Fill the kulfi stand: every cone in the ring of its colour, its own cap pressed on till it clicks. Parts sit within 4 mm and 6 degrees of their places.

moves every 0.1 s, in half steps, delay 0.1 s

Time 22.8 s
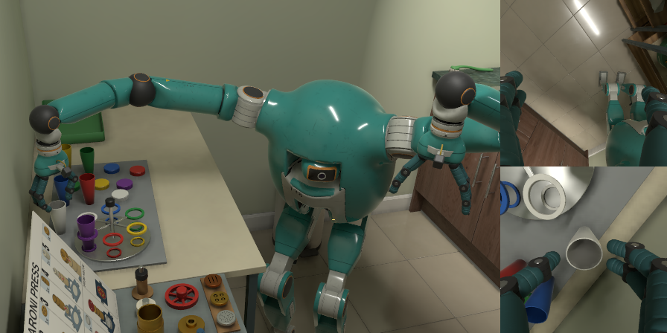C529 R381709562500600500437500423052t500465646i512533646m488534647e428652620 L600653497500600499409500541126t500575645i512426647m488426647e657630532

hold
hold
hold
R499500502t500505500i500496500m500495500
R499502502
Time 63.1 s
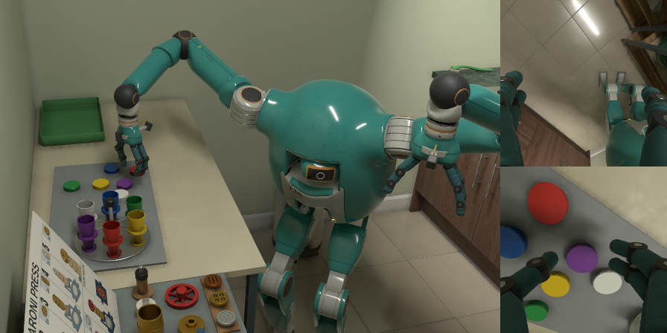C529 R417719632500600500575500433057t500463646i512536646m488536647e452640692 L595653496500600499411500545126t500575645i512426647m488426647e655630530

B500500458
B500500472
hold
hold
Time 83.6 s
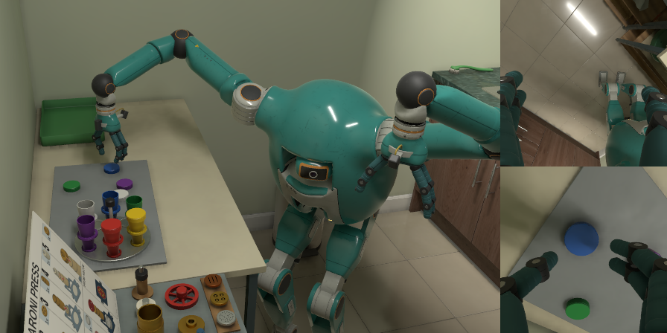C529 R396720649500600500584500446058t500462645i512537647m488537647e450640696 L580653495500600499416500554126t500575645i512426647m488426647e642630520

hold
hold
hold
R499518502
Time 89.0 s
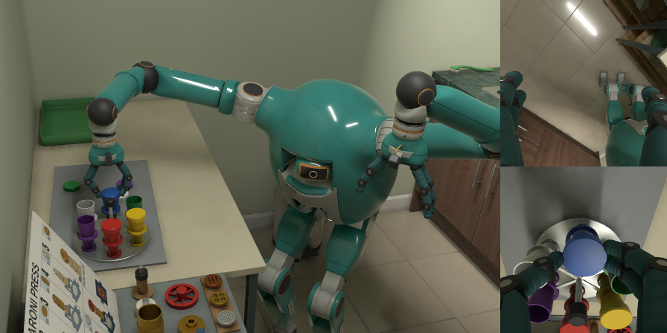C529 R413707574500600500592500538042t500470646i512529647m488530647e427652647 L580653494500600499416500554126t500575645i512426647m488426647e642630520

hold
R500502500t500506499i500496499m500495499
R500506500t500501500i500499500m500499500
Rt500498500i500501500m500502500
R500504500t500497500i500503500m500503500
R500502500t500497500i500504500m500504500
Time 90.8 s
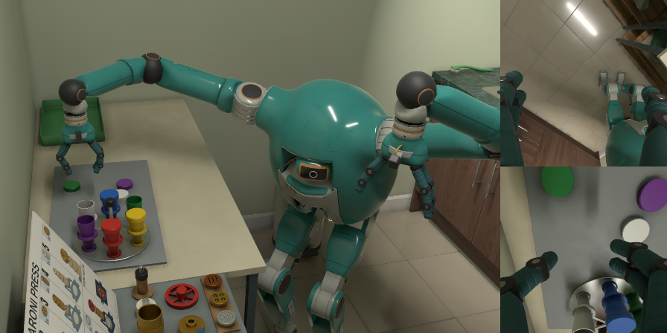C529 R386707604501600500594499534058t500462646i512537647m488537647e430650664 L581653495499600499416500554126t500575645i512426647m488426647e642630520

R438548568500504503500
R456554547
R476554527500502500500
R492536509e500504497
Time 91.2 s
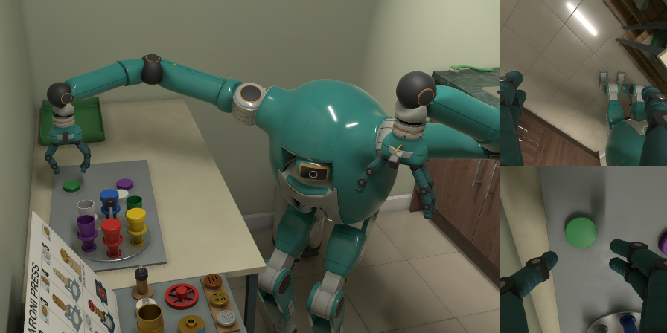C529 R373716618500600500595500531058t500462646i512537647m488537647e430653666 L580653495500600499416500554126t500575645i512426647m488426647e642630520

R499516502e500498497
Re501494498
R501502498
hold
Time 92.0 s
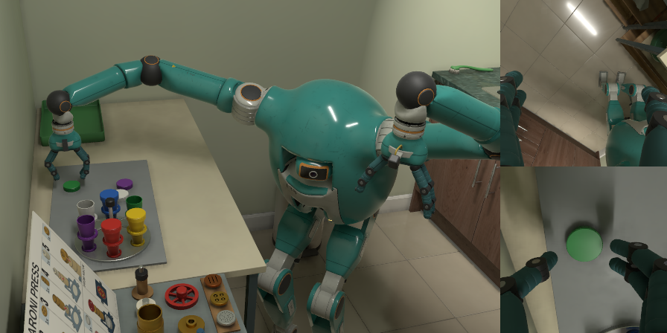C529 R372722619500600500595500531058t500462646i512537647m488537647e429653665 L581653494500600499416500554126t500575645i512426647m488426647e642630520

R500534500
R500520500
hold
hold
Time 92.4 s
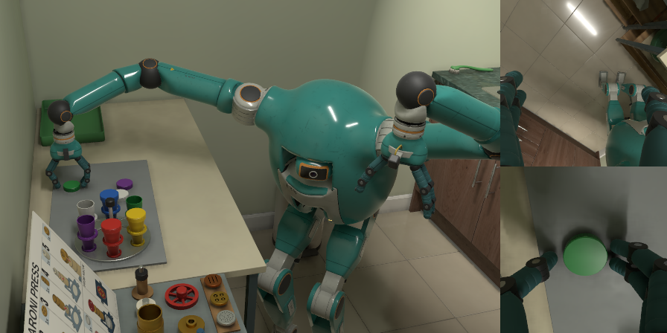C529 R371729619500600500595500531058t500462646i512537647m488537647e429655664 L580653494500600499416500554126t500575645i512426647m488426647e642630520

R499500502t500504500i500496500m500495500
R499502502t500505500i500495500
Rt500505500i500495500m500495500
Rt500505500i500495500m500494500
Rt500505500i500495500m500494500
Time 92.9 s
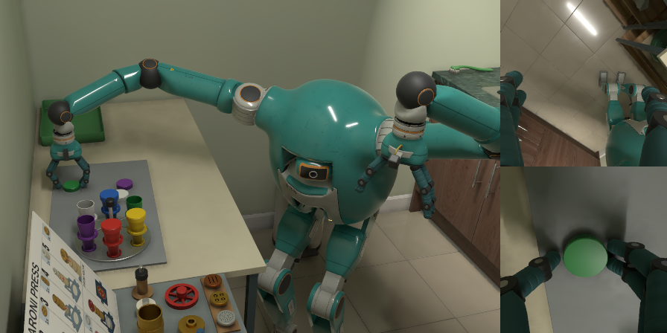C529 R371730619500600500595500531050t500466646i512533647m488533647e429655664 L580653494500600499416500554126t500575645i512426647m488426647e642630520

R503496500t500504499i500497500m500496499
R508474494t500514496i500490498m500489497
R516448485t500523492i500484495m500482494
R537438466t500523492i500483495
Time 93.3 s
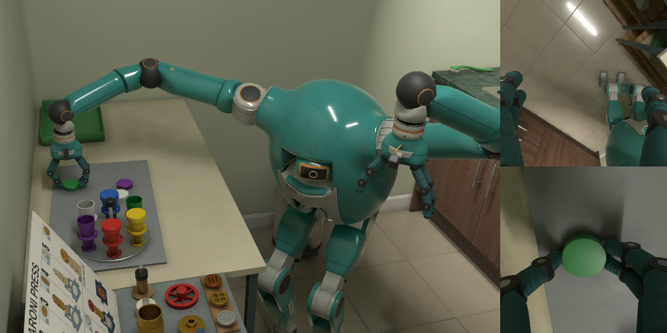C529 R372728619500600500595500531044t500469645i512530647m488530647e429654665 L580653494500600499416500554126t500575645i512426647m488426647e642630520

R557442449t500522493i500484496m500482495
R569448438t500521494i500486497
R572452435t500520494m500483496
R573456434t500519495
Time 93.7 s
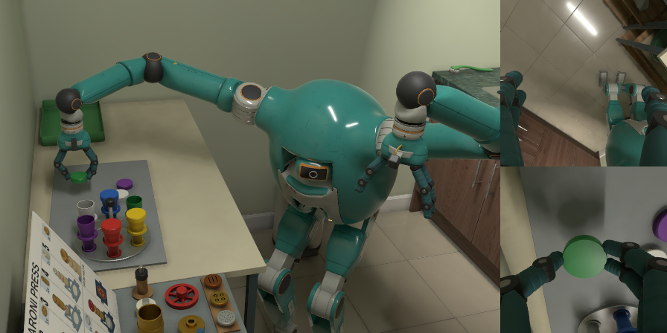C529 R383715609500600500595500531042t500470645i512528646m488530646e430651667 L581653494500600499416500554126t500575645i512426647m488426647e642630520

R572458433500500500500i500487497m500484496
R572458433t500518495
R573458434
R573458434i500488497e495492464
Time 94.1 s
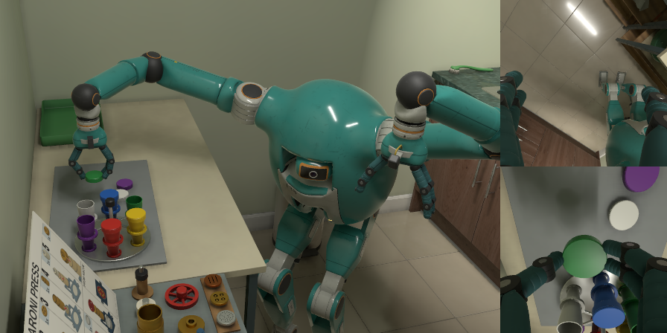C529 R399706595500600500595500530042t500470645i512528646m488530646e430650663 L580653494500600499416500554126t500575645i512426647m488426647e642630520

R573458434t500517495m500485496
R572458433
R572464435
R573470434
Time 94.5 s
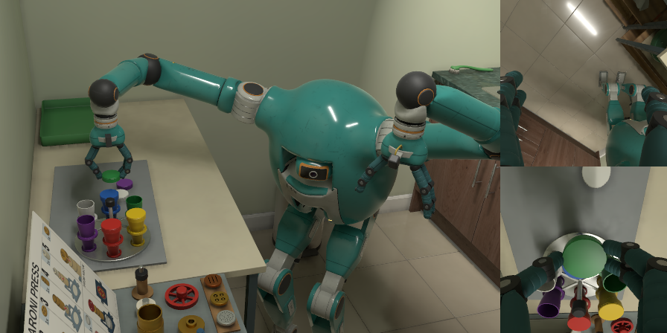C529 R414697581500600500595500531042t500470645i512528646m488530646e428648654 L581653495500600499416500554126t500575645i512426647m488426647e642630520

R572484435
R553512451
R529536472
R511532491e500502494
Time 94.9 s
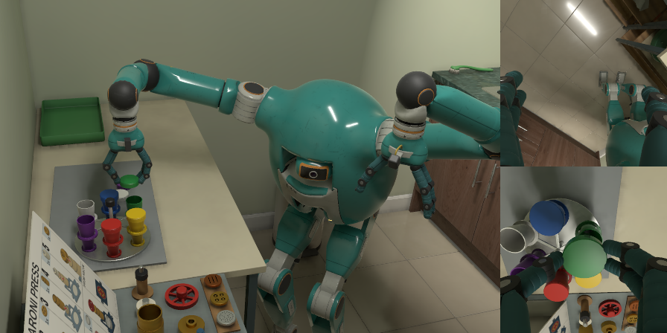C529 R429694568500600500595500531042t500470645i512528646m488530646e428649642 L581653494500600499416500554126t500575645i512426647m488426647e642630520

R501514498
R500502500
hold
hold
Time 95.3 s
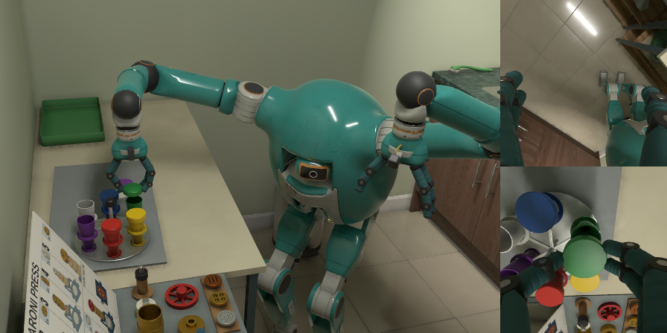C529 R430698567500600500595500531042t500470645i512528646m488530646e428649641 L581653495500600499416500554126t500575645i512426647m488426647e642630520

hold
R499514507
R501526514
R499530513
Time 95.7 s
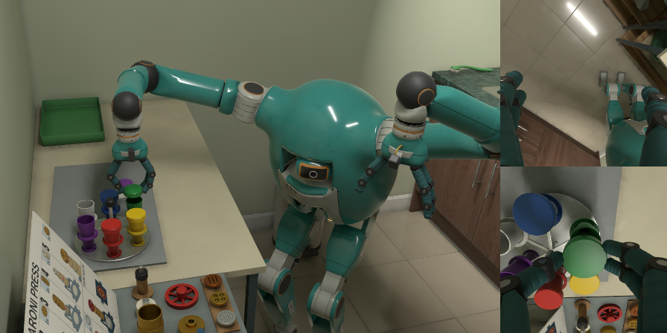C529 R430700568500600500595500531042t500470645i512528646m488530646e428650642 L581653494500600499416500554126t500575645i512426647m488426647e642630520

R499524504
R500518500
R501512498
R500510500
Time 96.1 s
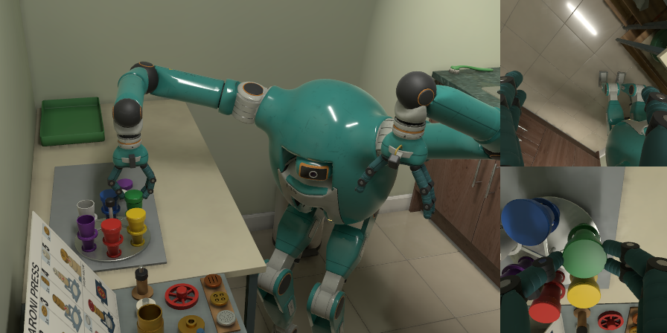C529 R430705569500600500595500531042t500470645i512528646m488530646e427651644 L580653494500600499416500554126t500575645i512426647m488426647e642630520

R500510500
R500508500
R500506500
hold
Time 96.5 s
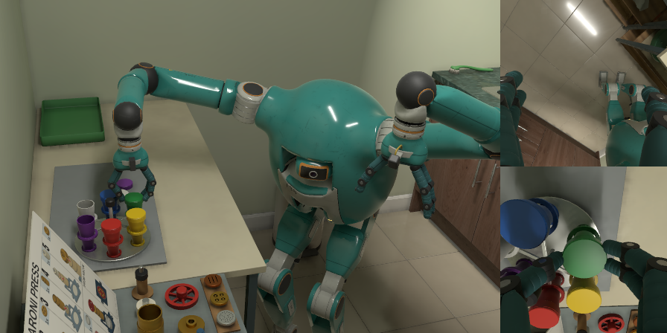C529 R430707569500600500595500531042t500470645i512528646m488530646e427652644 L580653494500600499416500554126t500575645i512426647m488426647e642630520

hold
R500500500
hold
Rt500513497i500491498m500489498
R500502500t500504499i500497499m500496499
R500506500t500499500i500501500m500501500
R500506500t500498500i500502500m500502500
R500504500t500497500i500503500m500503500
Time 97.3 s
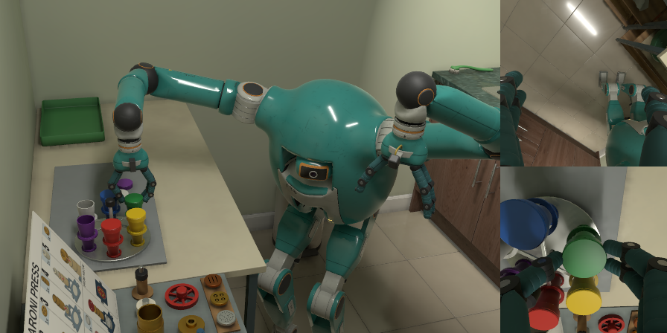C529 R430708569500600500595500531044t500469645i512529646m488531647e427652644 L581653494500600499416500554126t500575645i512426647m488426647e642630520

Rt500496500i500504500m500504500
R500496500t500494500i500506500m500505500
R499472504500504500500t500496500
R494448516500512500500
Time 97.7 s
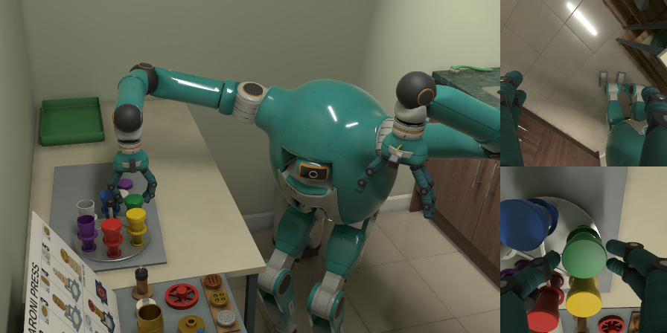C529 R430708569500600500595500531052t500464645i512533646m488534647e427652644 L580653494500600499416500554126t500575645i512426647m488426647e642630520

R484456549500522500500
R473482583500532500500
R467508599500536500500
R467522601500536500500
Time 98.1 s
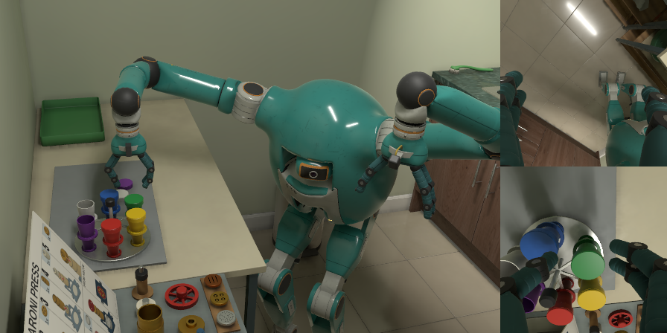C529 R427700579500600500599500516057t500462645i512536646m488537647e428649654 L581653494500600500416500554126t500575645i512426647m488426647e642630520

R469530600503536500500
R467532599503538500500
R466532597500538500500
R467534599500538500500
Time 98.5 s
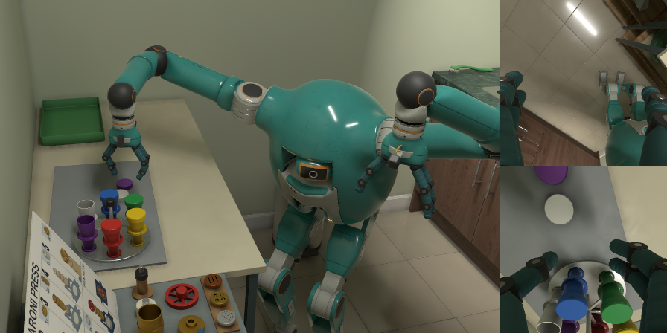C529 R420706600500600500599500489057t500462645i512536646m488537647e434646673 L581653494499600500416500554126t500575645i512426647m488426647e642630520

R470540596500536500500e540488567
R471546588500534500500
R479550564500528500500
R488548538502518501500
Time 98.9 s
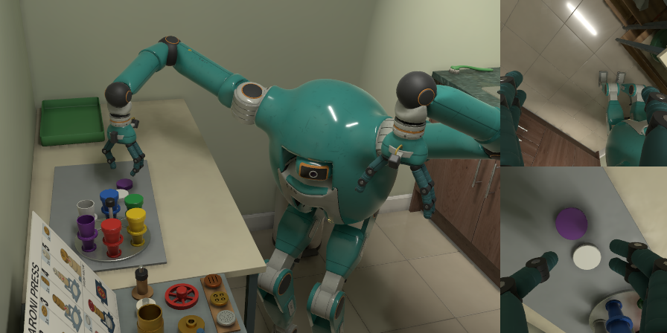C529 R413714620500600500593500462057t500462645i512536646m488537647e442643688 L581653495499600499416500554126t500575645i512426647m488426647e642630520

R494532516502510501500
R499514504
R500504500500500500500
hold
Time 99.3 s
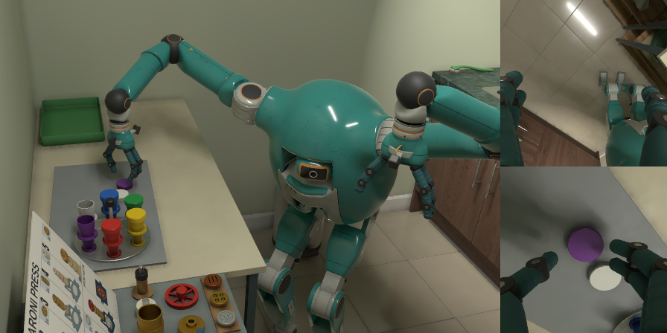C529 R411721626500600500589500454057t500462645i512536646m488537647e444642690 L580653494500600499416500554126t500575645i512426647m488426647e642630520

hold
hold
R501516498
R501534498
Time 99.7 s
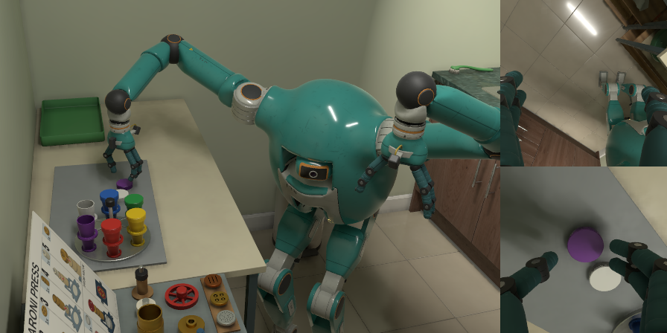C529 R411722626500600500589500454057t500462645i512536646m488537647e444643690 L581653494500600499416500554126t500575645i512426647m488426647e642630520

R500540500
R500532500
R500518500
hold
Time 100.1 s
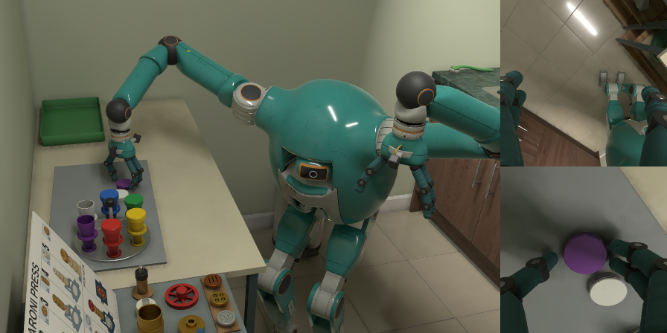C529 R411729625500600500589500454057t500462645i512536646m488537647e442643688 L580653494500600499416500554126t500575645i512426647m488426647e642630520

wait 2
R500500500t500505500i500495500m500495500
R500502500
Rt500505500m500495500
Rt500505500i500495500m500495500
Rt500505500i500495500m500495500
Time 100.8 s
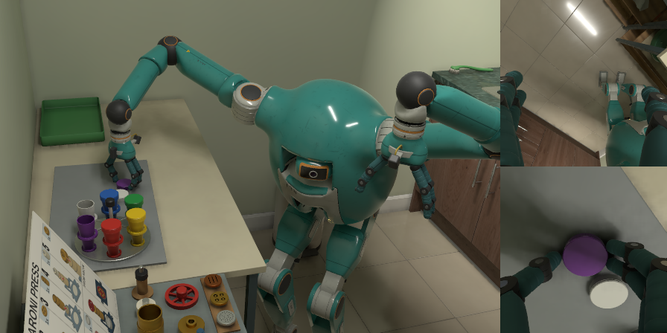C529 R411730625500600500589500454048t500467645i512532646m488532647e442643688 L580653494500600499416500554126t500575645i512426647m488426647e642630520

R500496500t500507499i500495499m500495499
R501470498500508500500t500519494i500486496m500485496
R500442494500516500500t500530488i500478493m500477493
R497426482500526500500t500527490i500480494m500479494
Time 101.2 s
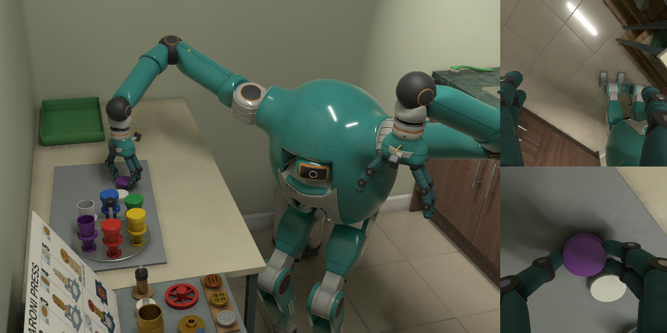C529 R411726625500600500587500451042t500470645i512529646m488530646e442643688 L580653494500600499416500554126t500575645i512426647m488426647e642630520

R495424466500534500500t500525491i500480495
R495432448500536500500t500523493i500481496m500480495
R494444434500538500500t500522493i500482496m500481495
R490458423500538500500t500521494i500483496m500482496
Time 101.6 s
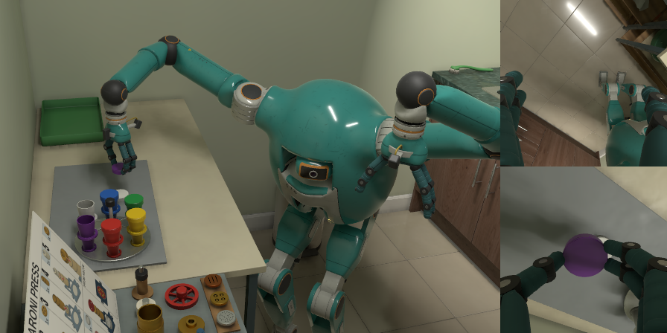C529 R411710617500600500573500431041t500471645i512529646m488530646e441643686 L581653495500600499416500554126t500575645i512426647m488426647e642630520

R490468417500536500500t500520494i500484496m500483496
R490476414500538500500t500519494
R490480414502538501500i500485496m500484496
R491480413502538501500t500518495m500485496
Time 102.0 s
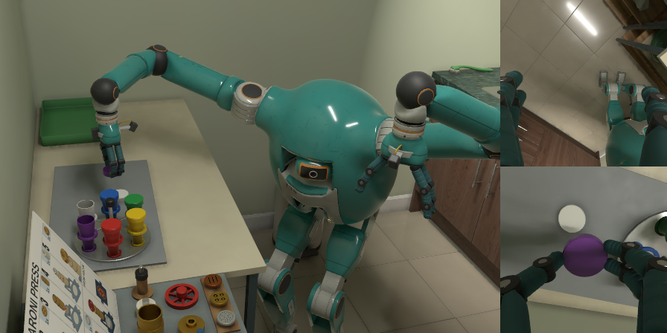C529 R409704599500600500550500414042t500471645i512529646m488530646e433647672 L580653494500600499416500554126t500575645i512426647m488426647e642630520

R491480413500536500500i500486496e479510415
R490480414499536502500
R490480414499538502500
R493480414500538500500
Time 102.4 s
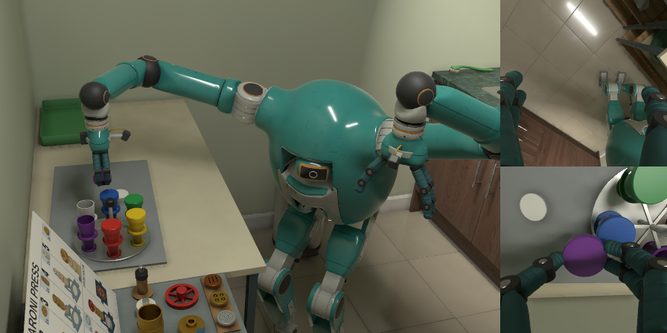C529 R407699580500600500525500403042t500470645i512529646m488530646e428650654 L580653494500600499416500554126t500575645i512426647m488426647e642630520

R493480414500536500500
R491482413500536503500
R491484413500538503500
R491488413500538500500
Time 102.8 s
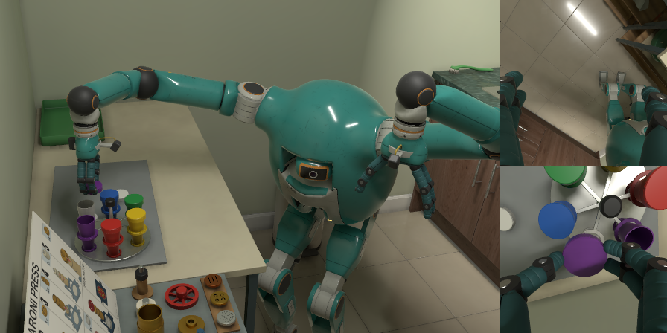C529 R405695562500600500497500400042t500470645i512529646m488530646e428651634 L580653495500600499416500554126t500575645i512426647m488426647e642630520

R490496417499536502500e529492400
R493514435499528502500
R496526456499520502500
R496526478500512500500
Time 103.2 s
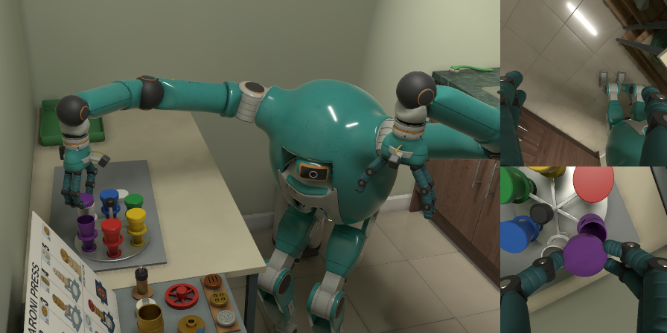C529 R404696546501600500474500403042t500470645i512529646m488530646e434651614 L581653494500600499416500554126t500575645i512426647m488426647e642630520

R498512493
R499504502
R499502502499500502500
hold
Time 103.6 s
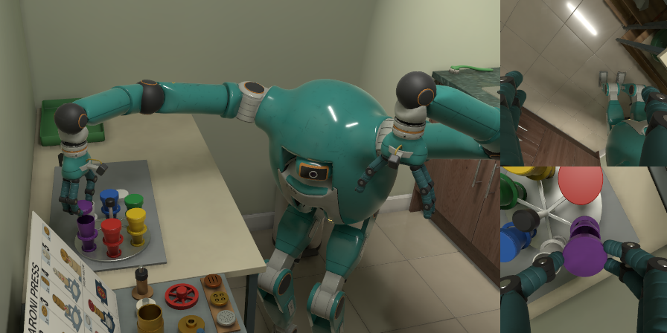C529 R403698544501600500470500405042t500470645i512529646m488530646e435652610 L581653495500600499416500554126t500575645i512426647m488426647e642630520

R500500500
R501502498
R505512497
R511524494
R508526497
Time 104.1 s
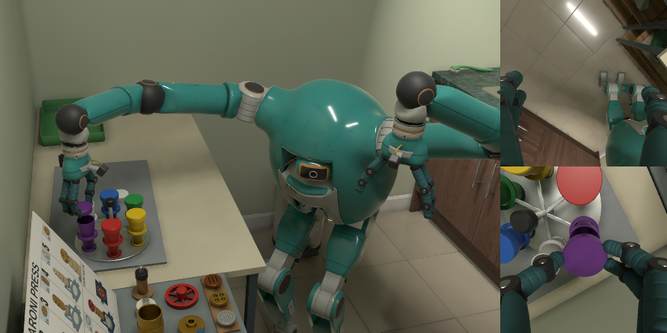C529 R404699544500600500470500405042t500470645i512529646m488530646e435653611 L581653495500600499416500554126t500575645i512426647m488426647e642630520

R504522498
R500518500
R500514500
R500510500
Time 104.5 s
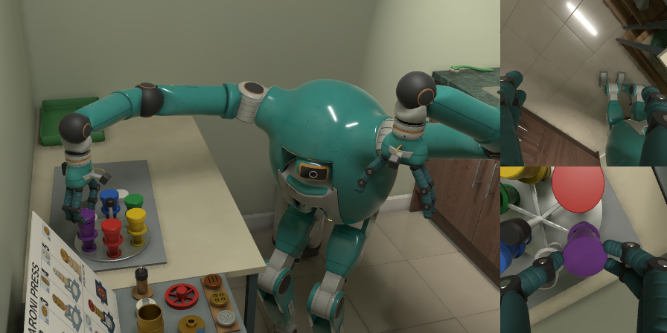C529 R405704543500600500470500405042t500470645i512529646m488530646e434655612 L580653494500600499416500554126t500575645i512426647m488426647e642630520

R500510500
R500510500
R500510500
hold
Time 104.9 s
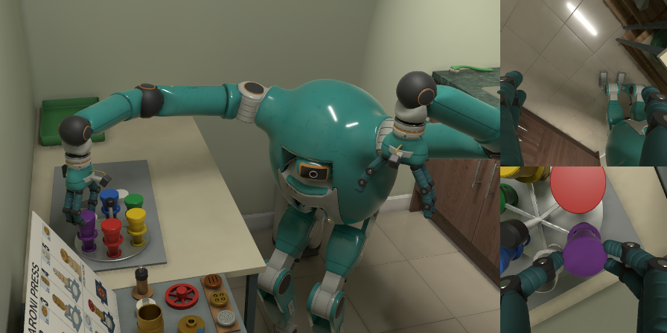C529 R405706543500600500470500405042t500470645i512529646m488530646e434656612 L581653495499600499416500554126t500575645i512426647m488426647e642630520

hold
R498498499
R498486499
R494470500
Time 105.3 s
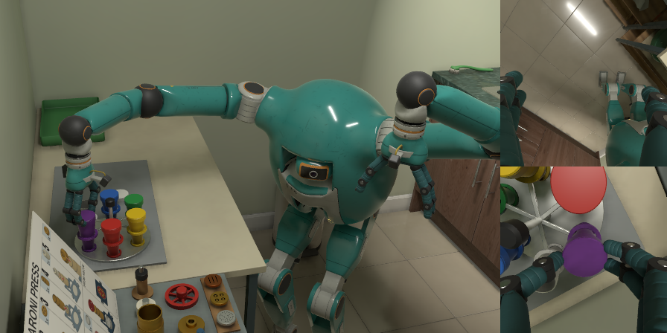C529 R405705543500600500470500405042t500470645i512529646m488530646e434656612 L581653495500600499416500554126t500575645i512426647m488426647e642630520

R489458504
R490468502
R497488500
hold
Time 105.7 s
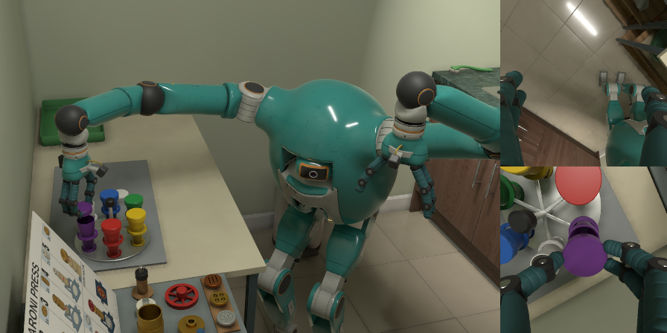C529 R403699544500600500470500405042t500470645i512529646m488530646e435653610 L581653495500600499416500554126t500575645i512426647m488426647e642630520

R500498500
hold
hold
R507512498
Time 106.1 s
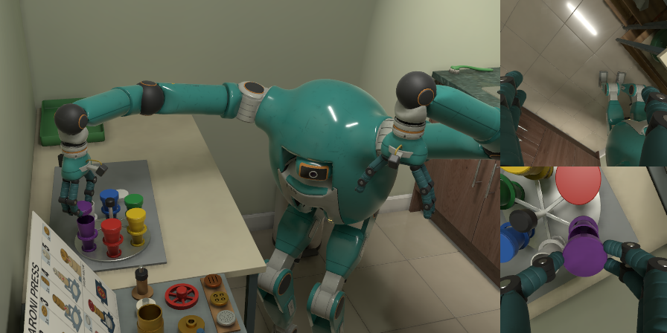C529 R403699544500600500470500405042t500470645i512529646m488530646e435653610 L581653494500600499416500554126t500575645i512426647m488426647e642630520

R513522498
R510526498
R503522500
R500518500
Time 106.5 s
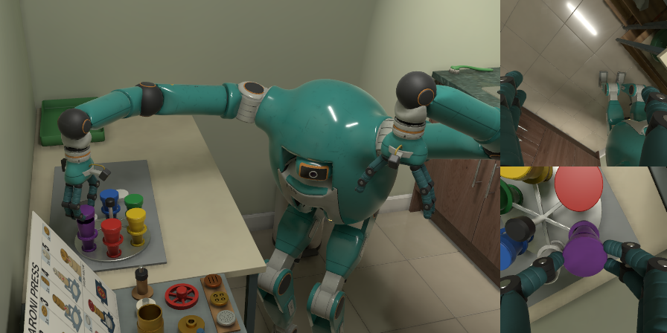C529 R405702543500600500470500404042t500470645i512529646m488530646e434655611 L580653494500600499416500554126t500575645i512426647m488426647e642630520

R500514500
R500512500
R500510500
R500508500
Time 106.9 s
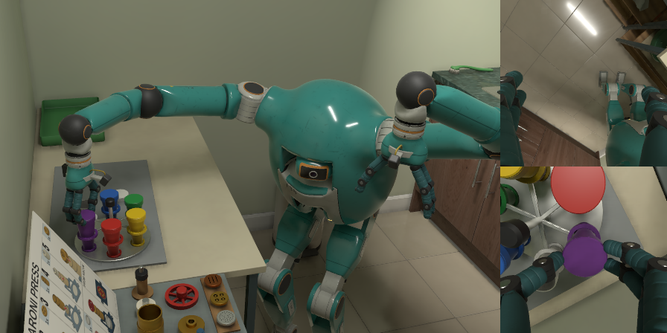C529 R405705543500600500470500405042t500470645i512529646m488530646e434656612 L581653494500600499416500554126t500575645i512426647m488426647e642630520

R500506500
hold
hold
hold
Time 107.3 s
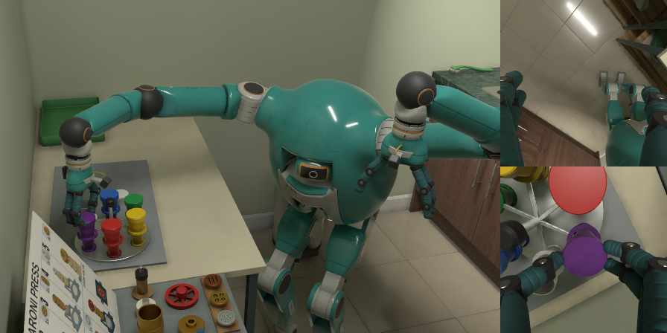C529 R405707543500600500470500405042t500470645i512529646m488530646e434657612 L580653494500600499416500554126t500575645i512426647m488426647e642630520

R500504500t500509498i500493499m500492499
R500506500t500501500i500499500m500499500
R500506500t500499500i500502500m500502500
Rt500498500i500503500m500503500
Rt500497500i500504500m500504500
